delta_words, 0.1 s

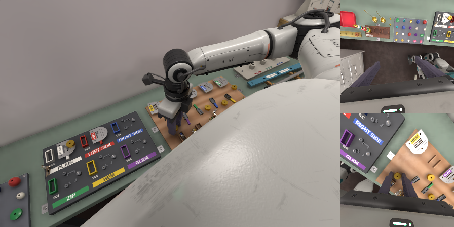R 17 493 323, 0 100 0, 49 0 87, 33. L -505 204 -144, 0 100 0, 74 0 67, 128. Base. Head -42 52. Camera 508, 0 79 61, 100 0 0

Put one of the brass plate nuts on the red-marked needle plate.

R right 0 close 5 B500500500
